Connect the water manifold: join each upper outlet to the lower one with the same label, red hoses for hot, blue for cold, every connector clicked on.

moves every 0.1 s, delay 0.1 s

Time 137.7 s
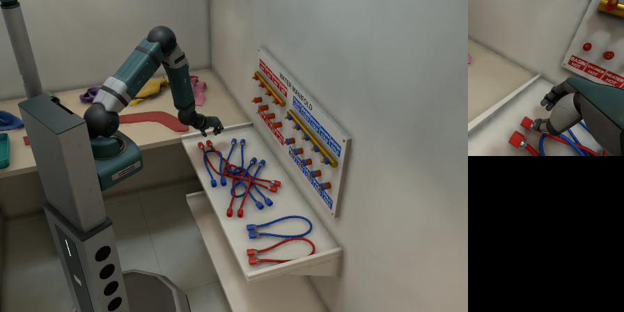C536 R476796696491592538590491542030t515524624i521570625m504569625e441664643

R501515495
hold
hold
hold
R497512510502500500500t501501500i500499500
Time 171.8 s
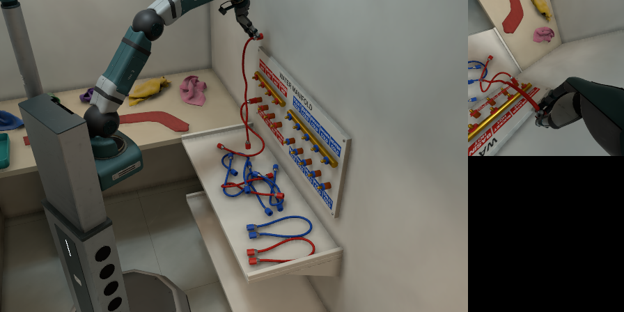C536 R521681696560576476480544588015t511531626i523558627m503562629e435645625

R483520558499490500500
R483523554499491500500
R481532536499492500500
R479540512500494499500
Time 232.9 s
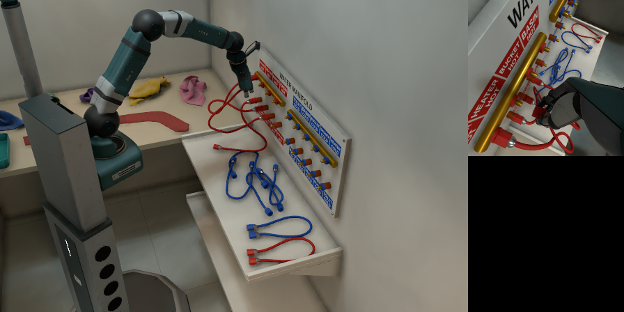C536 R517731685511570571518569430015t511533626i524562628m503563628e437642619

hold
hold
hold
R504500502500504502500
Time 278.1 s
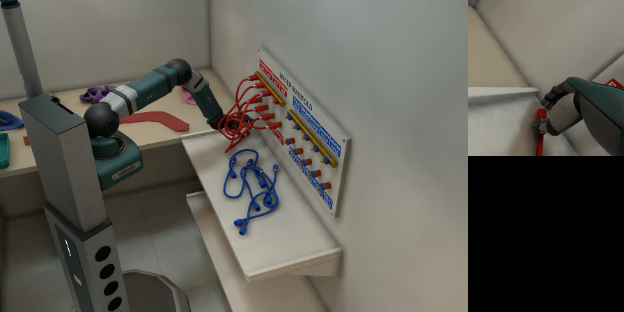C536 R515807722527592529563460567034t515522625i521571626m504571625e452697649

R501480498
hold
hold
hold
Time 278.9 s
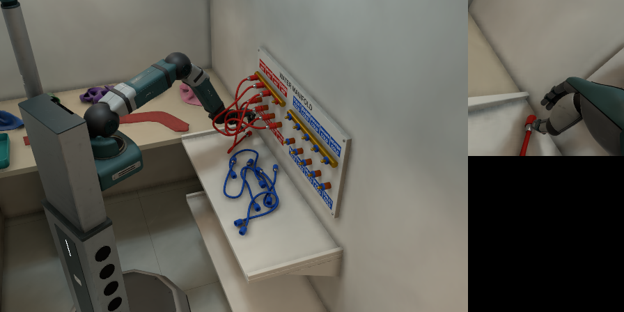C536 R516800721527592528563461567034t515523625i521571626m504571625e452690648

R497502491517513514500
R496502488520516517500
R496502488521516517500
R495503488521515517500
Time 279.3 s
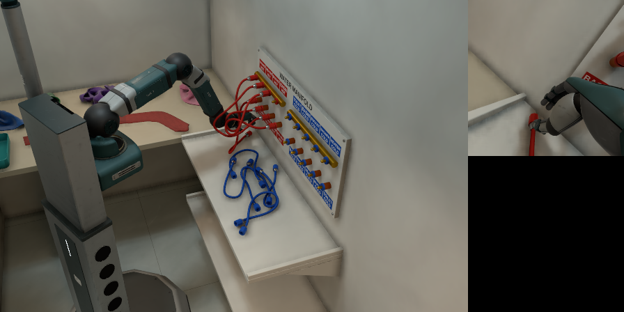C536 R515800718518589542578461548034t515523625i521571626m504571625e453690647

R495504488521515517500
R495504488522515517500
R496505489521514516500
R497513492515509511500
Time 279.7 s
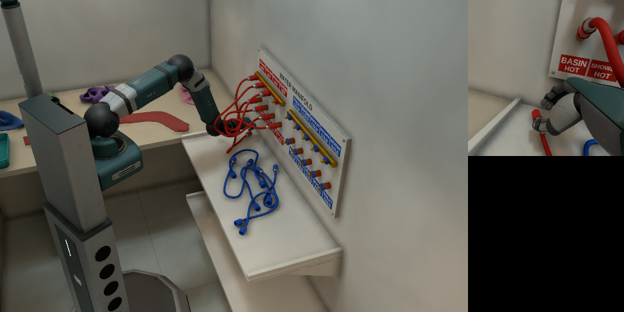C536 R512801714510575565594472518034t515523625i521571626m504571625e454692646

R498521496508505506500
R499522498
R500517499501501501500
R500509500
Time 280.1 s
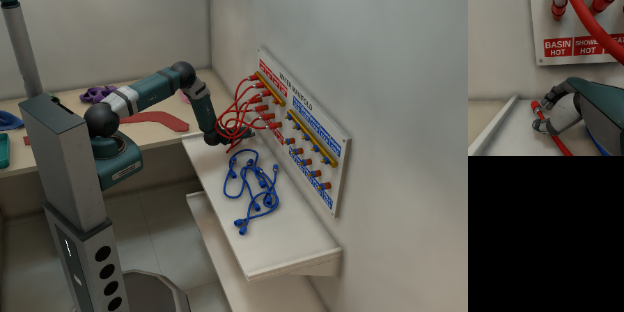C536 R511809712508566575598482506034t515523625i521571626m504571625e456701647

R500503500
hold
Rt500499500
hold
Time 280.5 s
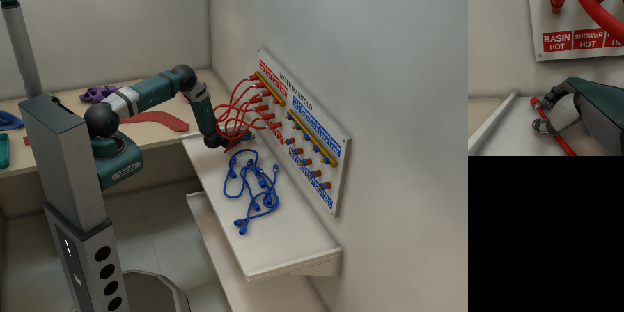C536 R511810712508565575598482505033t516523625i521571626m504571625e456702647

Ri500495500m500494500
Rt499505500i500489501m500487501
Rt498518499i500489500m500487500
Rt497518499i500489499m500488499
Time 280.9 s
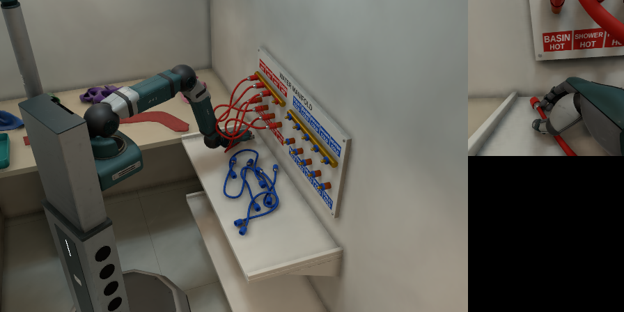C536 R511810712508565575598482505028t516523625i521567626m504566626e456702647

Rt500513499i500493499m500486497
Rm500485496
Rm501484495
Rm501485493
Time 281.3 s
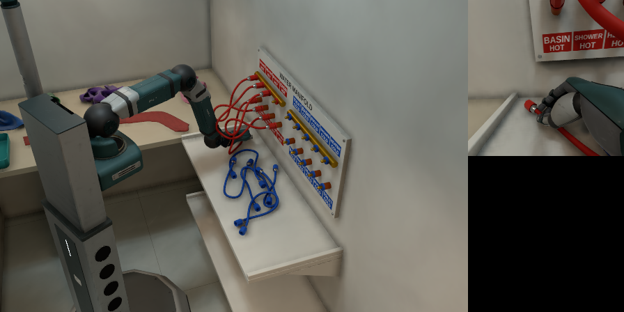C536 R512809712508565575598481505005t513536625i521556626m504555627e456701647

Rt503505499m501488492
Rm500494494
Rm499499496
Rm499503497
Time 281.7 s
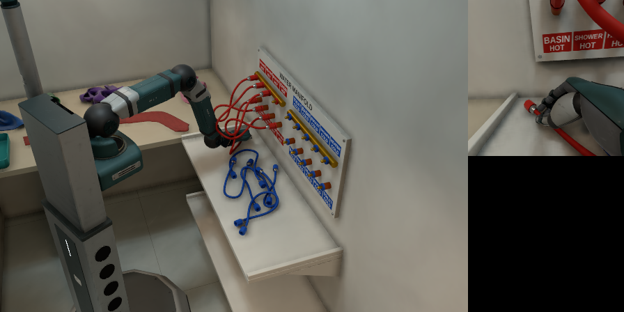C536 R511810712508565575598481505005t514535625i521556625m504553625e456701647

Rm499504497
Rm500504499
Rm501502502
Rm502498504
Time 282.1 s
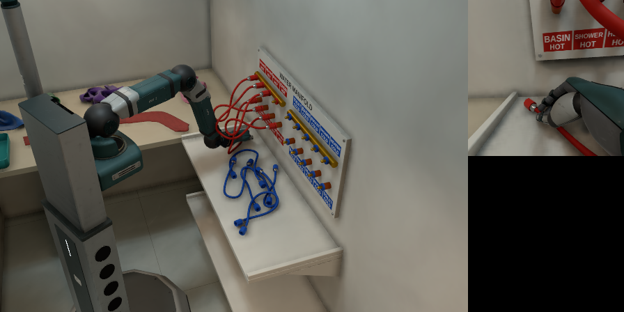C536 R511810712508565575598482505003t515538625i521556626m503558622e456702647

Rm502492502
Rm501490501
Rm500492500
Rm499495499
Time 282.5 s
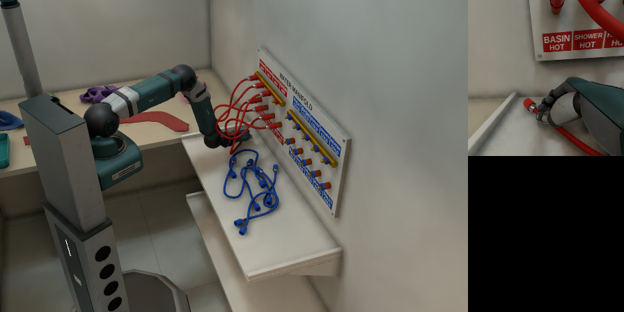C536 R511810712508565575598482505002t516538625i521556626m506554626e456701647

Rt500508498i499492496m499493494
Rt500507498m498497496
Rm498499496
Rm499497495
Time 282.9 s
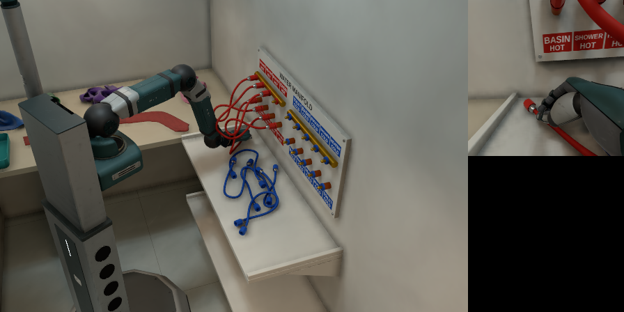C536 R511810713508565575598481505000t515540624i520551623m504553626e456701647

Rm501496494
Rm502493493
Rm502489491
Rm501494496
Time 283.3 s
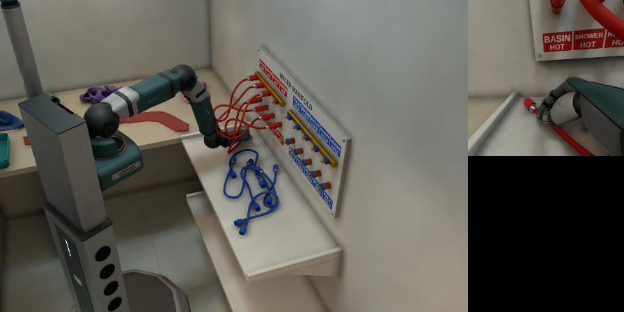C536 R511810713508565575598482505000t516541624i520551623m503552621e456702647

Rm501497499
Rm500498500
hold
Rm500498500
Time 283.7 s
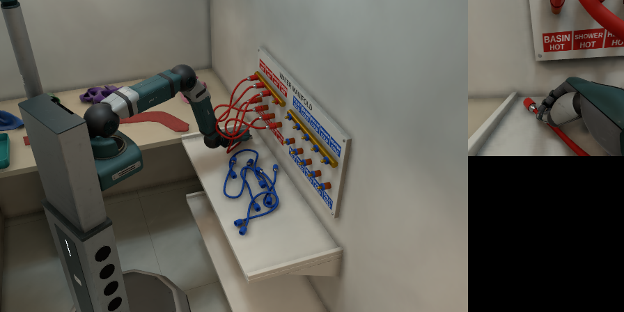C536 R511810712508565575598482505000t516540624i520551623m505550620e456701647

hold
hold
R500494500t499485500i501516502m499520506
R500487501t499473499i501523502m499527506
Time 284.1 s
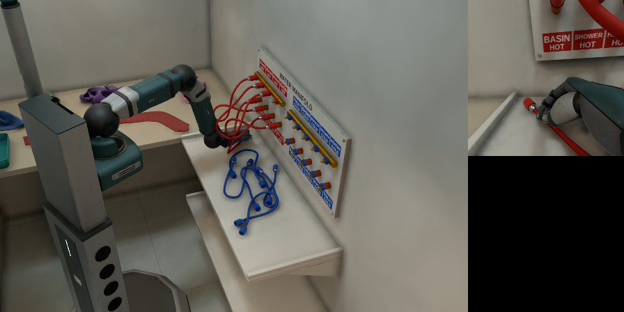C536 R511810712508565575598482505000t516540624i520551623m505550620e456701647

R501483502498499500500i501522502m499527504
R502484504496498500500t499487500m500513501
R504488509491496500500t500499500m500502499
R505494513486494500500m500498500
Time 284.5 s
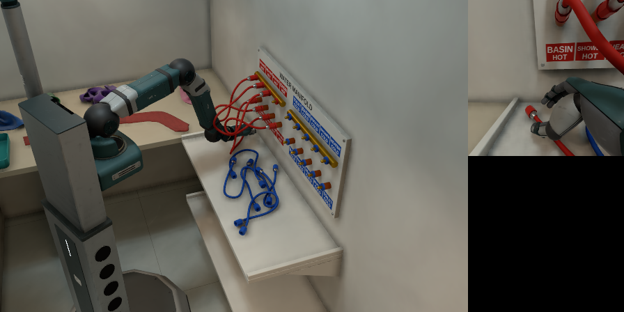C536 R512804713507569572598482508046t515516624i522574625m504578626e455695646

R507498515483492501500
R507502514484492501500
R505507509490495501500
R502513503496498500500
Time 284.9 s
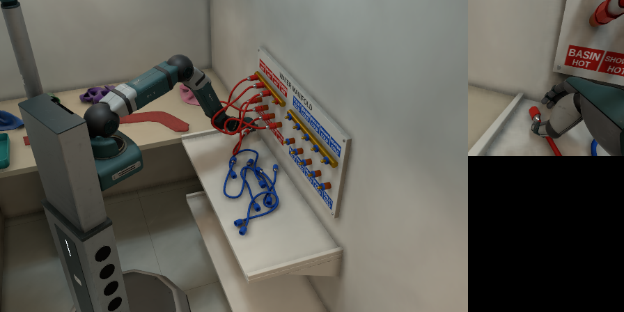C536 R514804719499583556597486522042t515518624i522575625m504575625e454692647

R500514500
R498513500
R489507500499498500500
R479503499498497500500
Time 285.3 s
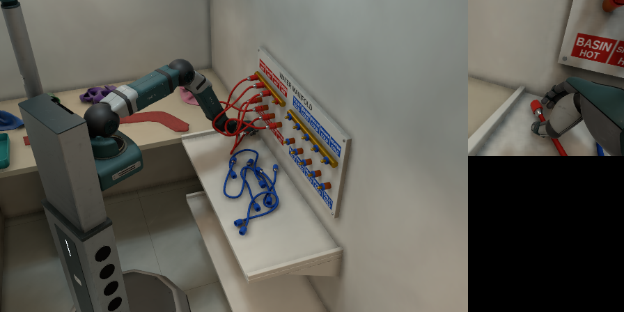C536 R513810719499584554596487523042t515518624i522575625m504575625e454697647

R473500497497496500500
R472500496497495500500
R473500494497495500500
R474499493496496500500i499500500
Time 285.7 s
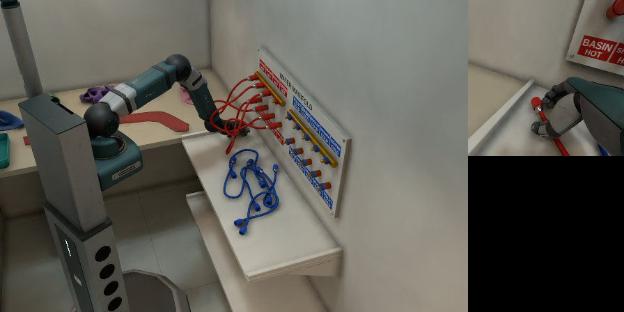C536 R503810717496586551595487530042t515518624i522575625m504575625e452693649

R476496493496496500500
R480493493497496500500
R490485495498498500500
R500479495498499500500
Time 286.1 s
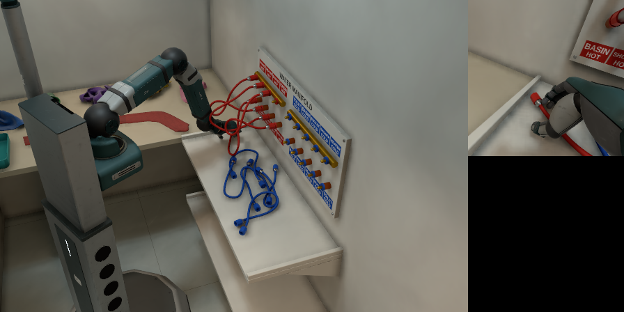C536 R494808714493588546593488535042t515518624i521575625m504575625e449687650

R506482488495499500500
R508490482494499499500
R506496487495499499500
R503499495498500500500
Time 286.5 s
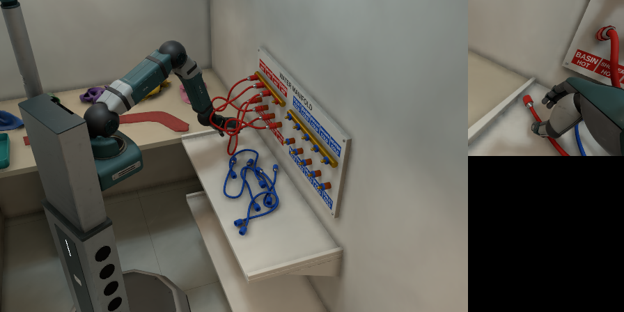C536 R496802708494591541592490537042t515518624i521575625m504575625e449679646

hold
R500500500
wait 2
R503502510502501500500
R505503519504501501500
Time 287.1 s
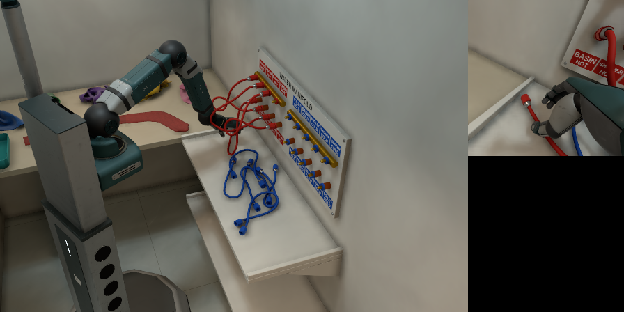C536 R496802708494591540592490537042t515518624i521575625m504575625e449678646

R506504523505502501500
R506505523506502501500
R505510518505501500500
R504515512504501500500
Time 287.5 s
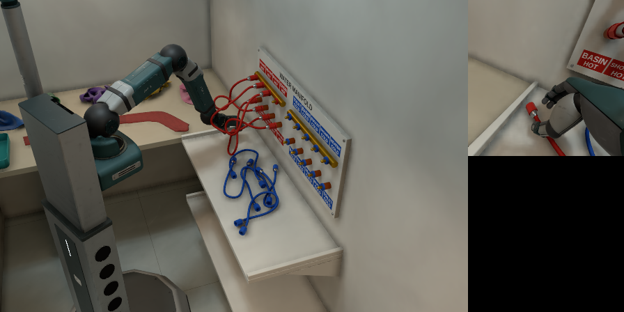C536 R499803717493588546593489534042t515518624i521575625m504575625e449684649

R502516506
R499514502
R490508499499498500500
R481503497497496499500
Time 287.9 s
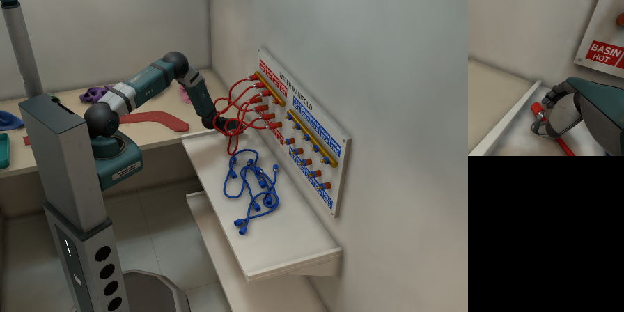C536 R499809721494587549594488533042t515518624i521575625m504575625e449691651

R477499496496495499500
R477499495496495499500
R477499494496495499500
R478500492496495500500
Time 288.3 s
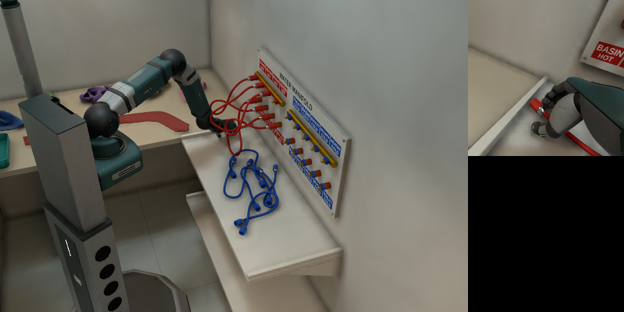C536 R491810719492589545591489539042t515518624i521575625m504575625e447688652

R481500492496496500500
R487500492497497500500
R493500495498498500500
hold
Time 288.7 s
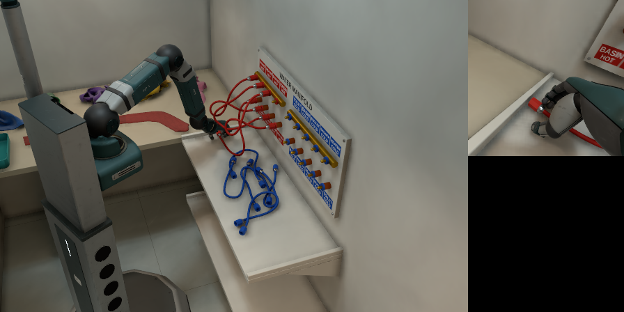C536 R483810715490591539589490545042t515518624i521575625m504575625e445684652

hold
hold
hold
hold
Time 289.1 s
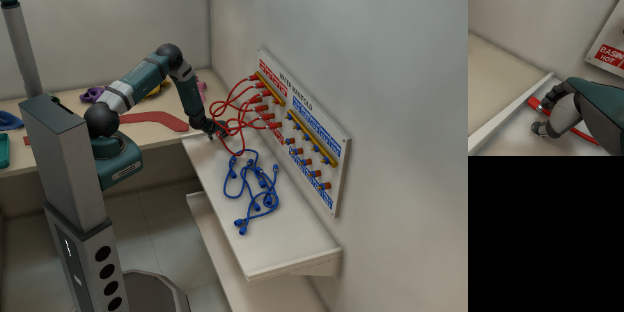C536 R483810715490592538588491546042t515518624i521575625m504575625e444684652

hold
hold
hold
hold
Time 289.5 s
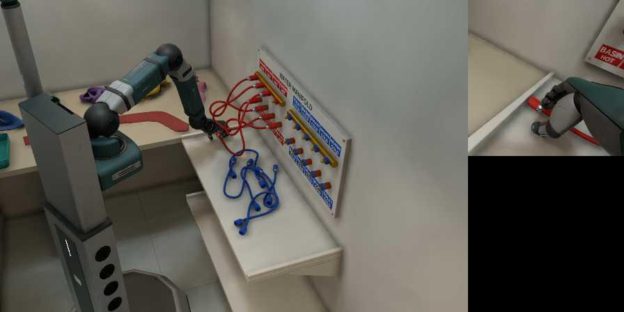C536 R483810715490592539588491546042t515518624i521575625m504575625e444684652

R501500506500499500500t500504500i501496500m500495500
R502501512500498499500
R502501514499498499500i500496500
R502500513499498500500t500503500
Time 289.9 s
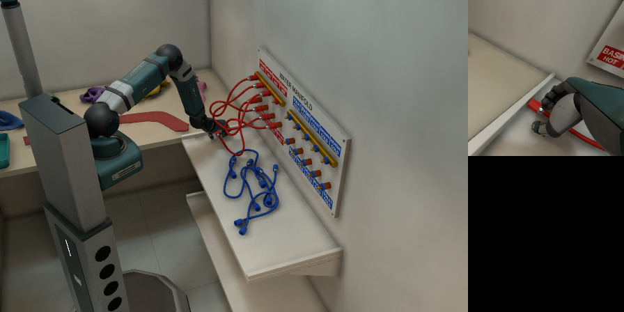C536 R483810718490592538588490547036t515521624i521572625m504571625e444686653

R501500508t501512498i499492499m500496499
R500500503t500503500i500497500m500498500
Rt500511498i500492499m500496499
Rt499495501i500504500m500502500
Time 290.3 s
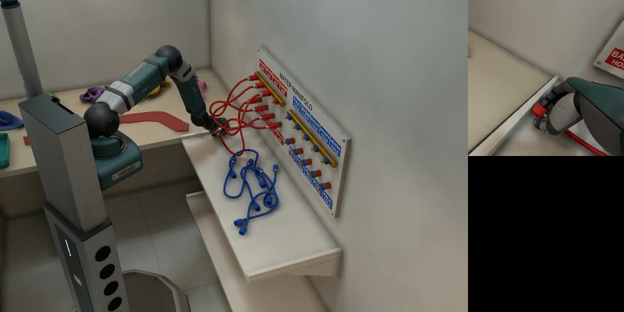C536 R483810721489592537587491549024t516528623i521567625m504568625e443686654

hold
Rt500502501i500495500m500493500
Rt500510501i500489501m500488501
Rm500489500
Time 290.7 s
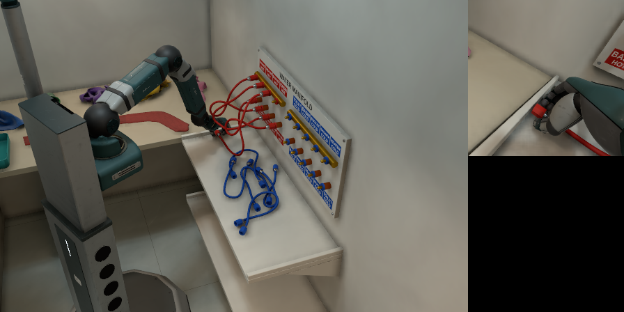C536 R483810721489592537587491549028t515526624i521568625m504568625e443686654

Rt500512500i500490500m500493500
Rt501518497i500485497m501491498
Rt501524494i500484496m501489497
Rt501528491m501487495
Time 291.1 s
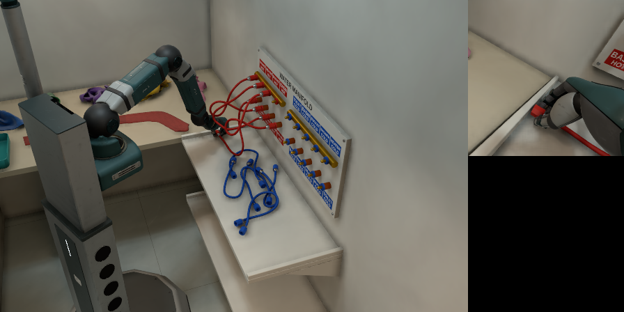C536 R483810721489592537587491548016t515530627i522562627m504559627e443686654

Rt500528491m501486494
Rm501486491
hold
hold
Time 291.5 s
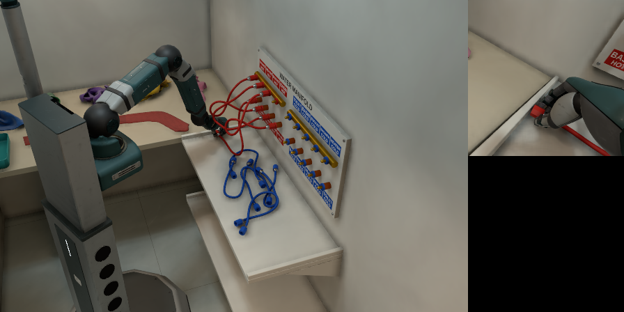C536 R483810721489592537587491548015t514530627i523561627m505558627e443686654

R499491500
R495479503499498499500
R484472515498493497500
R472473530497488496500t503509497m498498500
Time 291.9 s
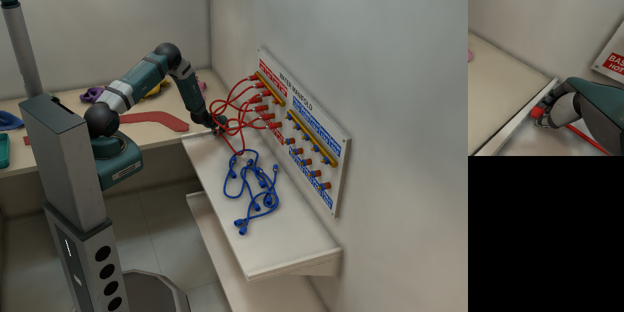C536 R483806721489592537586491549015t512529627i523560627m506559625e442682653

R462482543496484495500t508514494m497497500
R459487545496485496500t511515493m496496500
R466477528499494503500t513521491m498495499
R476461508502506510500t512529488m500494499
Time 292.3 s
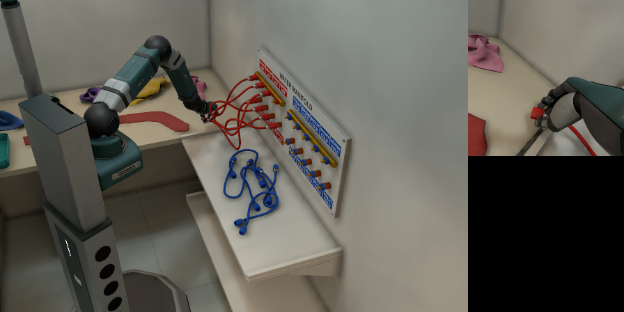C536 R469798735488595530574489566015t514529625i523559627m502558626e433678657

R490453487505515515500t509535487m502495498
R502454473505521517500
R508456467505523518500
R509456466506524517500t493527489i497479494m503499497
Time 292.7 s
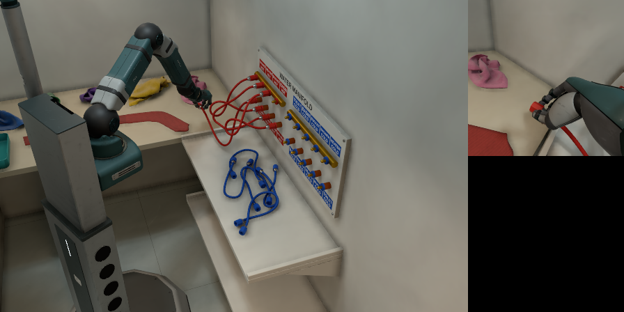C536 R464778731476589540588503548010t527539623i524568629m502558627e428658647

R509456466506524517500t489525489i497477494m504499496
R509456465506524517500
R510457464505524516500t493525488i498475493m503490493
R511458463505525516500t499526488i497476493m501483492
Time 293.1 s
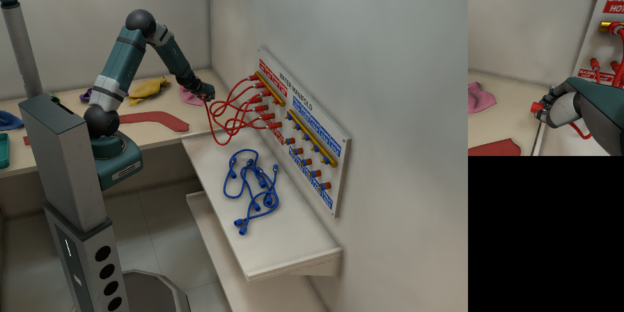C536 R467761719472579554596520521013t519539624i524569629m505566627e425646636

R517462460504526516500t503526488i496478494m500481492
R523467456502526515500
R531475453500525513500
R537482451498524512500
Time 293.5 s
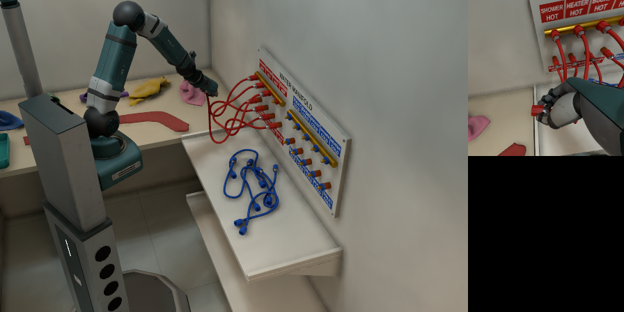C536 R473745704478569569590541488014t515537624i525566629m507566626e420635620

R542486450496523512500
R543488450496523512500
R543490449496523511500
R544490449497523511500
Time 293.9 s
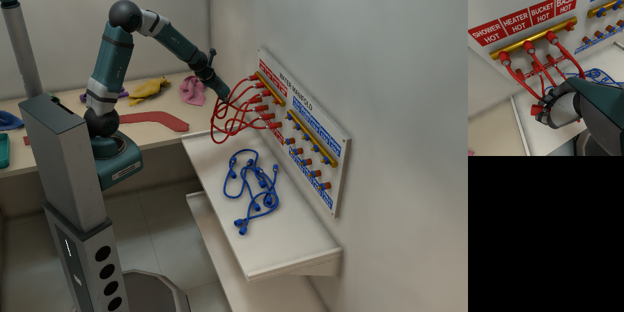C536 R489738684490569572573554458014t517537624i525566629m506565626e421632611

R544489449497523511500
R544489449497523511500
R545490450497523511500
R547491454498521510500
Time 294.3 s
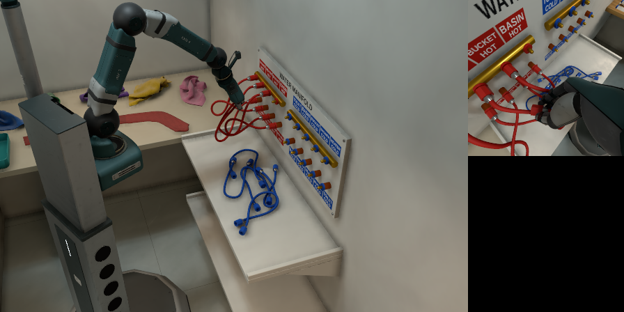C536 R506734664502571570546562436014t517537624i525566629m506565626e425632606

R545494469499515507500
R541496486499509504500
R531498498500505502500
R521500502
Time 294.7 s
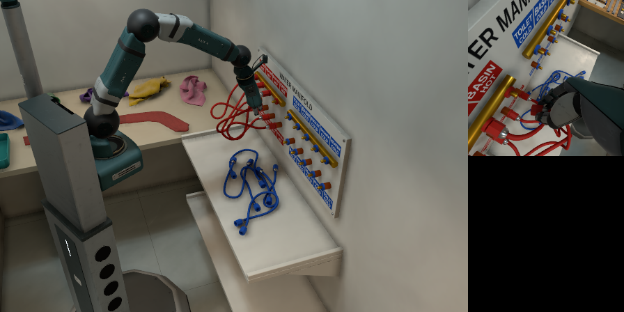C536 R525731652510574567523564427014t517537624i525566629m506565626e436637606

R510500501
R503500500
hold
hold
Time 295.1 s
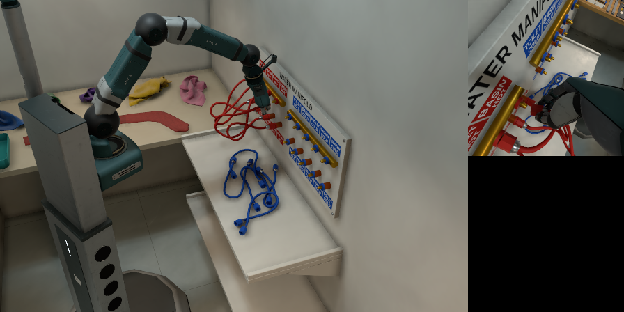C536 R530731652510574567521564426014t517537624i525566629m506565626e440640607

hold
hold
hold
hold
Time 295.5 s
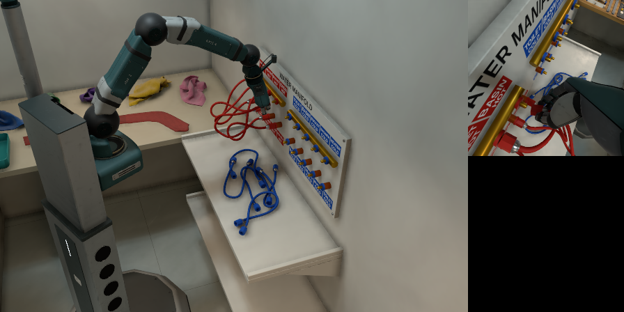C536 R530731652511574567521564426014t517537624i525566629m506565626e440640607

hold
hold
hold
hold
